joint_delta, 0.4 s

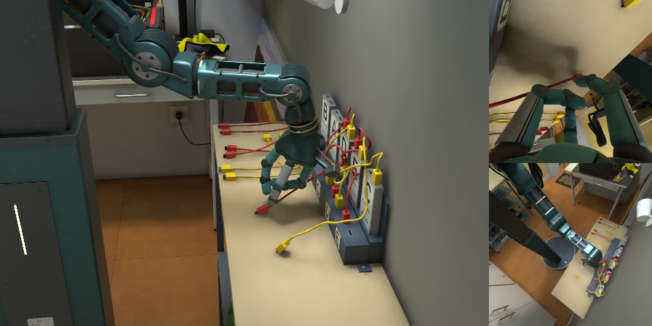R joints 101 38 50 7 -72 163, -12 -462 40, -1 39 -92, -9 92 39, 20, tips 0 15 119, 16 9 152, -19 11 152. Torso joints 720. Base. Camera -1049 -283 688, 87 -10 -48, -11 -99 0

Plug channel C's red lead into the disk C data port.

R499518456495512507499t500500500i500500499m500500500
